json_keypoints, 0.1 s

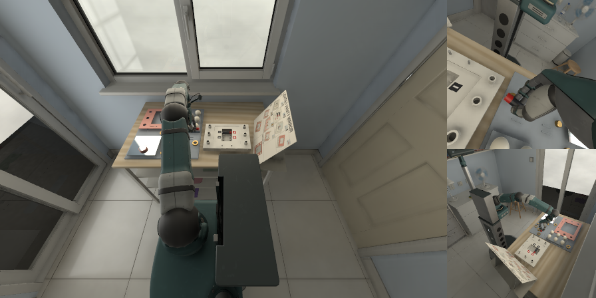R 123 -581 871, -21 -16 -96, 16 97 -19, 12, tips 16 33 124, 22 60 125, 4 60 126. Base. Head -90 52. Camera -60 97 1528, 0 -62 -79, -100 0 0
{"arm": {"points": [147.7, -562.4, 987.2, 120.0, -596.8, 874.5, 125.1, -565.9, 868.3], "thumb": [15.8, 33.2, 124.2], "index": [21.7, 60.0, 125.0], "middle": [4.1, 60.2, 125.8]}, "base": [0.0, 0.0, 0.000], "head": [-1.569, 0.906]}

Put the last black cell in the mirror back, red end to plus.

{"arm": {"points": [134.7, -569.0, 991.5, 120.9, -590.5, 873.8, 121.4, -570.6, 871.8], "thumb": [17.2, 51.1, 118.2], "index": [20.9, 49.0, 121.1], "middle": [4.4, 52.3, 122.7]}, "base": [-0.1, 0.0, 0.000], "head": [-1.567, 0.906]}
